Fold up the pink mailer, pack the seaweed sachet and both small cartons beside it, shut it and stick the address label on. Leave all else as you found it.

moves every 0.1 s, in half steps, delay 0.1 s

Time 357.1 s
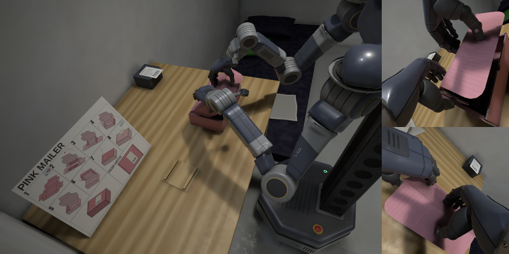C549 R515669452511599496406511533057t515510624i521582626m504583625r488583622l473586609e585670464 L497677432483595526530530410052t515486624i521420625m504420625r488419621l473417609e547668334

L460458475494512501500
L448462489487524501500t500501500i500498500m500505500r500505500l500504500
Ri500500499 L446476512484536503500t500493500i500504500m500500499l500503500
L444482522484540503500t499497500i500503500m500501500
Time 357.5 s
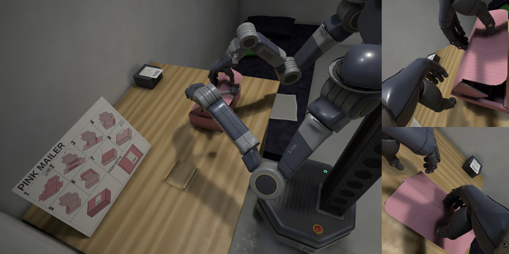C549 R515669452511599496406511534056t515511624i521583626m504583625r488583622l473586609e585670464 L488670429486597522517524404048t515486624i521420625m504425625r488424621l473422609e537660333

L446486527485540505500t500496500i500505500
L463502544488536503500t500495499m500503500e445444561
Rt500502500 L480522562492532502500t500499500m500501500e459460570
L492538574494528501500t500493499i500503500m500502500
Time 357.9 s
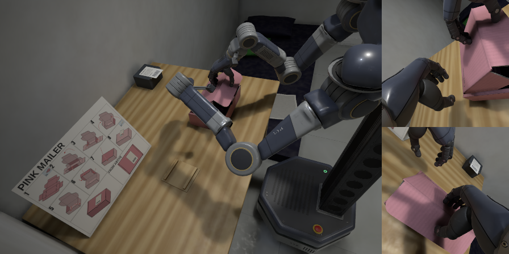C549 R515669452511599496406511534056t515512624i521583625m504583625r488583622l473586609e585670464 L477670437490598515488514402039t515479624i521425625m504426625r488425621l473423609e521645343

L498548580496524500500t500502500i500501500m500499500
L503550578496520500500i500499500
L506552570496518500500t500504501i500499500
Rt500501500 L511556548498510501500i500499500
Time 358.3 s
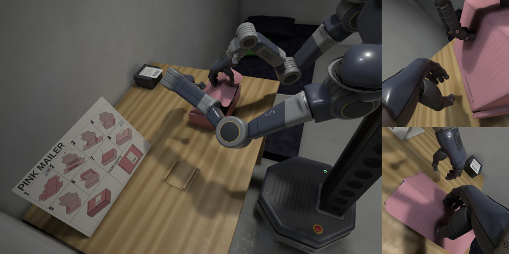C549 R515669452511599496406511533056t515512624i521583625m504583625r488583622l473586609e585670464 L477681455493599513470510405039t515480624i521426625m504426625r488425621l473423609e517641363

R503502501502502504500 L517558527
R501510502506502517500 L521554508
R498520501512500530500 L524542500e511522495
R495528504512498530500t500501500 L516522497e504508494
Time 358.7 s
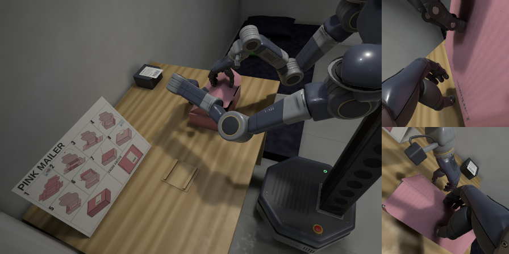C549 R514670453502600499406502535056t515511624i521583625m504583625r488583622l473586609e588672464 L480693460493599512467509406040t515481625i521426625m504426625r488425621l473423609e519644371

R490534507507498521500
R485536509502500510500
R484536508501502506500
R498538501506502517500t500506500
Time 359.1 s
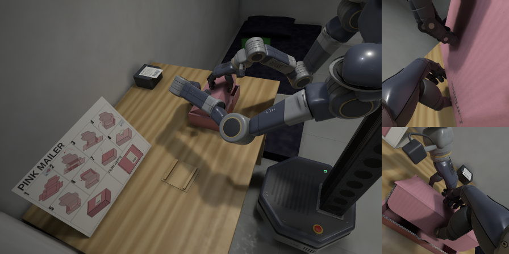C549 R512676454490599504406489534060t515508624i521583625m504583625r488583622l473586609e599677463 L482695460493599513467510406040t514481625i521426625m504426625r488425621l473423609e520646369

R517536494511500528500
R528534489510500526500t501507500i500497500m500498499r500494500l500493500
R527532487506500517500t501508500i500495500m500496499 Lt502499499
R518522492503498507500m500493499 L503500501
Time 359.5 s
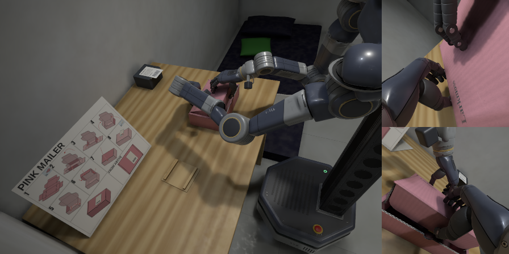C549 R514684453473596510410471533062t515508624i521584625m504586625r488581622l473582609e613682461 L482695460493599512467510406041t514481625i521426625m504426625r488425621l473423609e520646369

R509512496501498502500i500493500r500499500
Rt500508500 Lt499500500
Rt499508500
R504504498497500495500
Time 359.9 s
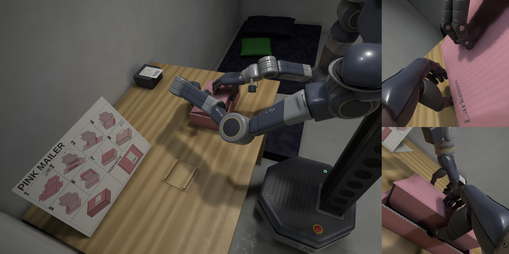C549 R515685452470595511411468532061t515508624i521583625m504585625r488580622l473579609e619683460 L482695460493599512467510406040t515480624i521426625m504426625r488425621l473423609e520646369

R516500497494502483500
R531498495489500472500
R534504493488500468500 L502498499
R531516490490500469500t501507499i500498500m500497500r500503500l500504500 L502492499
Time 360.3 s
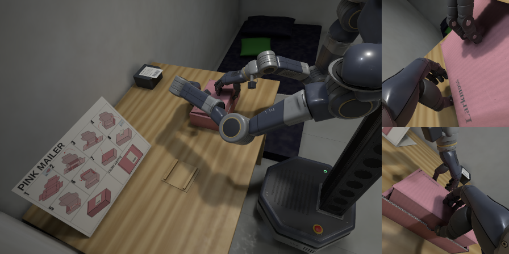C549 R519685452482598506408482534052t515514624i521580625m504582625r488579622l473579609e615683461 L482695460493599512467510406040t515480624i521426625m504426625r488425621l473423609e520646369

R523526492493498475500t501496500i500504501m500501501r500504500l500505500 L495456503
R515530493493498481500m500502500 L489426501
R509518496i500504500m501503500l500503500 L495446498
R502500499500500500500m501502500 L502502499
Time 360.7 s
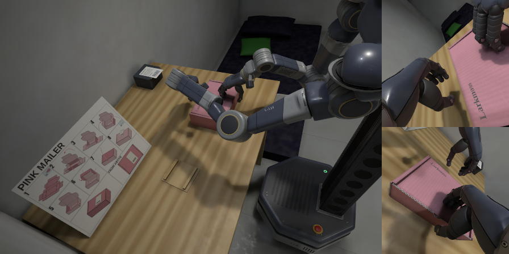C549 R523689450498600501406498534056t515512624i521584626m504583625r488583622l473584609e612682461 L480685460493599513467510406040t515480624i521426625m504426625r488425621l473423609e518642369

Rm500500501
Ri500499500 L503506501
Ri500499500
Rm500501500
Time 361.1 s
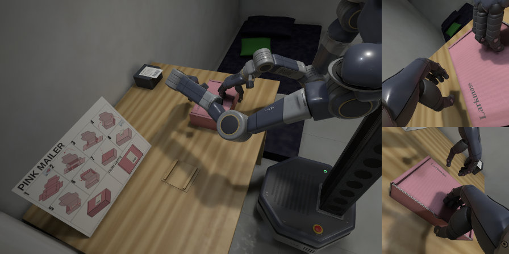C549 R523689450498600501406497534057t515511624i521584625m504582625r488583622l473585609e612682461 L480687460493599512467510406040t515480624i521426625m504426625r488425621l473423609e518642370

R503500501i500499500
R504502500499500498500i500499500 L497484479503492501500
R510506498498500496500 L491464451507478501500
R509508496 L488460431511470499500
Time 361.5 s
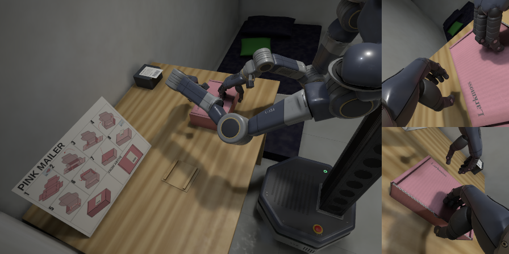C549 R523689450498600500406498534058t515511624i521584625m504583625r488583622l473585609e611682461 L479684457492599514472511405040t515480624i521426625m504426625r488425621l473423609e518643367

R507508497 L486466427511470499500e518524419
Ri500498500m499498501 L484474428511468499500e522522424
R505508497498500496500i500497500m500497501 L485476430511468499500
Rm500496501 L485476430509468500500
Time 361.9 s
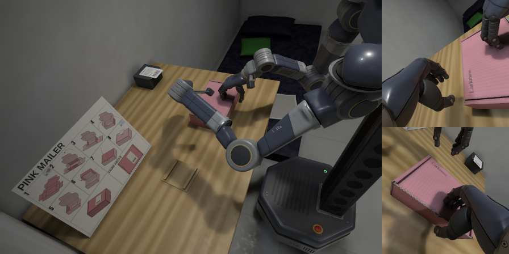C549 R524689449498600501406498534059t515511624i521584625m504585625r488583622l473585609e612682461 L475677441488597520496520402040t515480624i521426625m504426625r488425621l473423609e523649348

R504508500 L485476430509470500500
Rm500495500 L491482451506480499500
Ri500501500 L498492481502492499500
Rm500494500
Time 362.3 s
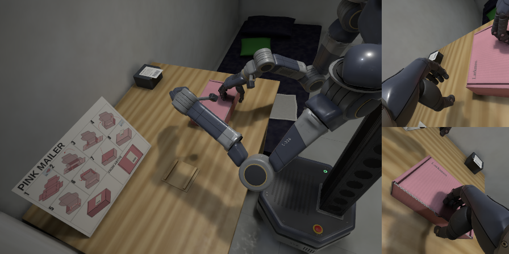C549 R524689449498600501406498534058t515511624i521582625m504585625r488583622l473585609e612682461 L473673429484596523514525404040t515480624i521426625m504426625r488425621l473423609e530654337

hold
Rm500494501 L501498502500500500500
hold
Rm500494501
hold
L502500504
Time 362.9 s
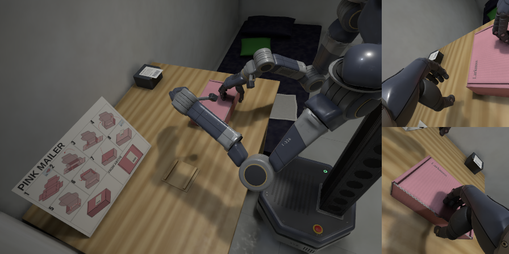C549 R524689450498600501406498534057t515511624i521583625m504584626r488583622l473585609e612682461 L472673429484596523514525404040t515480624i521426625m504426625r488425621l473423609e530654337

hold
L503498501
hold
Rt500505500i500495500m500492500r500495500l500496500 L509500491500496500500
Rm500494500 L534506464501488502500
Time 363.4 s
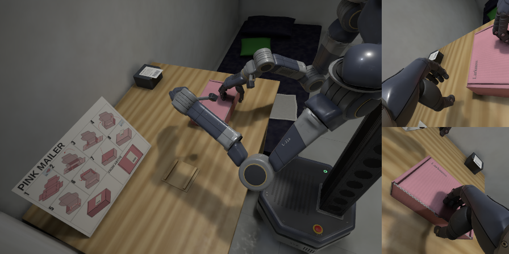C549 R524689450498600501406498534057t515511624i521583625m504583626r488583622l473585609e612682461 L472673429484596523514525404040t515480624i521426625m504426625r488425621l473423609e530654337

Ri500495500r500495500l500496500 L555510439500482504500e569542448
Rt500504500i500495500r500495500l500496500 L564508429500478504500e585546450
R510502502t499504500l500496500 L565508430502476504500e593550463
R519480518502496499500 L564512433501478502500e603552479
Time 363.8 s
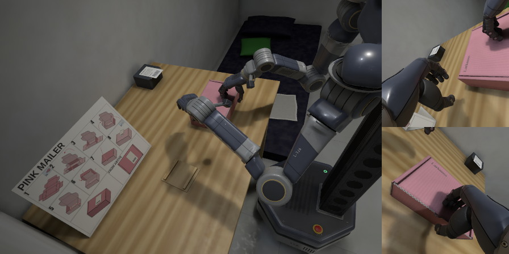C549 R524689449498600501406498534049t516516624i521577625m504582625r488577622l473580609e612682461 L482675417479595521526526407040t515480624i521426625m504425625r488425621l473423609e543662328

R528462538504492505500m500495500 L563512431501478502500e612550494
R540468558506486508500t500502500i500498500m500499500 L562510434499478503500
R548484566507484510500t500501500i501500500m500497500 L557510438499480503500e619550546
R539492550506488508500t501507499i500497499m500498499 L543508456498486501500e591540564
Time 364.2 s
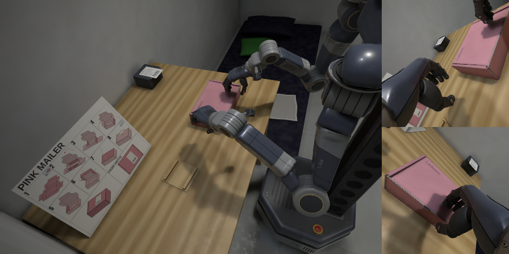C549 R530684457495600503404495527041t515519624i521574625m504577626r488575622l473577609e617683461 L495677402473594518541529414040t515480624i521426625m504425625r488425621l473423609e569674327

R523496531505492506500t501500500i500501500m500498500 L528506474498492501500e556526558
R514498525504494505500t500499500 L519506480499494498500e540520558
R515498522503494503500 L515502480500494500500e537522595
R516496521503494503500 L518502481498494501500e536518649
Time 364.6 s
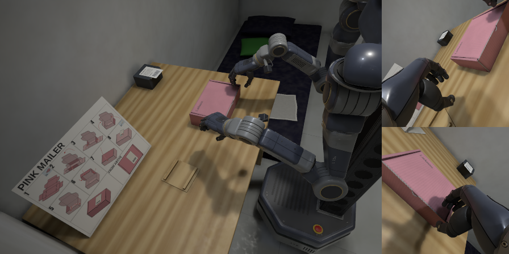C549 R536683466490599507403489520038t515521624i521574625m504575625r488575622l473577609e626684459 L502678394470594516548530418040t515480624i521426625m504425625r488425621l473423609e585682341

R519496522502494504500 L520502482498494501500
R522496527503494505500 L522504485500496500500
R534496546506488508500 L515504489
R548494566510484511500
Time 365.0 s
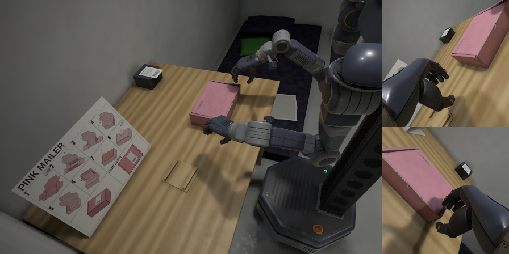C549 R539682471486599508402485515039t515520624i521574625m504574626r488575622l473577609e631684457 L505679390468594515552531420040t515480624i521426625m504425625r488425621l473423609e592683372

R555490576510482513500
R557490580510480513500 L504500498
R557492580510478513500
R552494573510480513500
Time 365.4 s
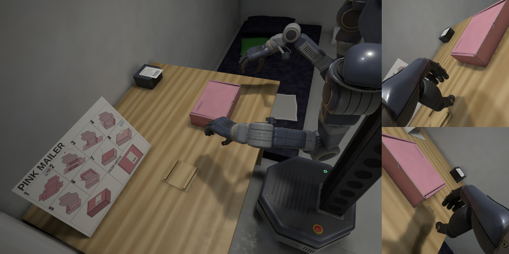C549 R550680488476596513403476500039t515520624i521574625m504574626r488575622l473577609e637683449 L506679389469594515552530420040t515480624i521426625m504425625r488425621l473423609e592683374

R531494543506488508500
L502500499500498500500
R502498499
L502498499500500500500
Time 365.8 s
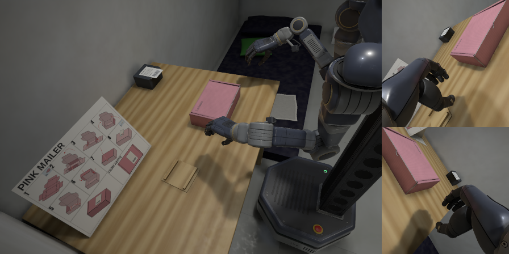C549 R557679498468594514405470489039t515520624i521574625m504574626r488575622l473577609e635684448 L506679390469594515552530420040t515480624i521426625m504425625r488425621l473423609e592682375

R502500499
hold
hold
hold
R501500497 L501500497
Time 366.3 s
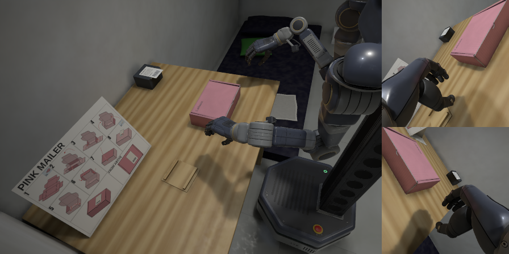C549 R557679498469594514405470489039t515520624i521574625m504574626r488575622l473577609e635684449 L506679390469594515552530420040t515480624i521426625m504425625r488425621l473423609e592682374

hold
L501500497
L501500497
Le499500507
hold
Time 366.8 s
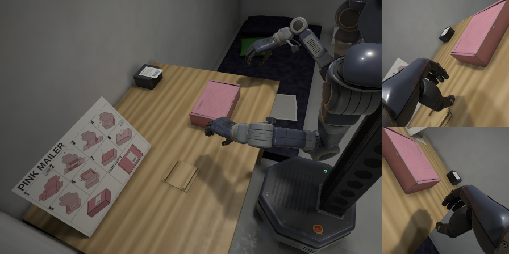C549 R557679498469594514405470489039t515520624i521574625m504574626r488575622l473577609e635684448 L506679389469594515552530420040t515480624i521426625m504425625r488425621l473423609e592683374

B500500503
B500499513
R501498497 B500499527
B499499541
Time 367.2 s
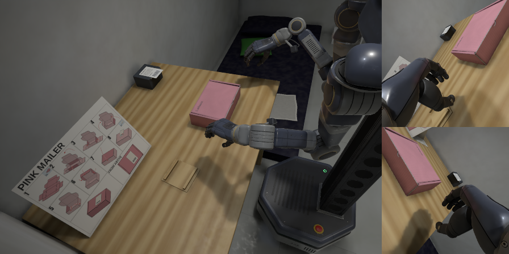C549 R554679496468594513406470487039t515520624i521574625m504574626r488575622l473577609e635684449 L506679386468594514555530422040t515480624i521426625m504425625r488425621l473423609e593682374

B499498552
B499497561
B499497567
B499497571
